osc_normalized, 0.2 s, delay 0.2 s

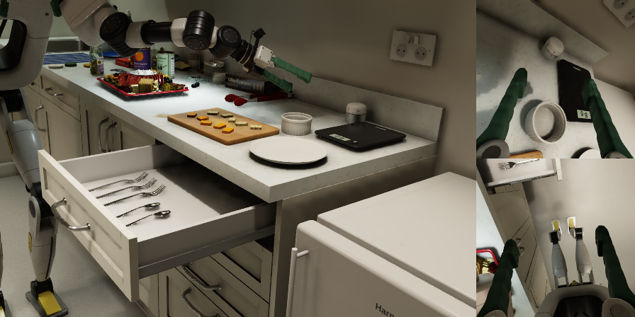R 431 39 1226, 0 0 -100, 0 -100 0, 124. L 805 681 1050, 36 82 -46, 88 -13 46, 91. Camera 1895 -345 1339, -75 56 -34, 59 81 4

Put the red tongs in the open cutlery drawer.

[0.000, 0.000, 0.000, 0.000, 0.000, 0.000, -1.00, -0.216, 0.092, -0.040, -0.060, -0.136, 0.180, -0.47]
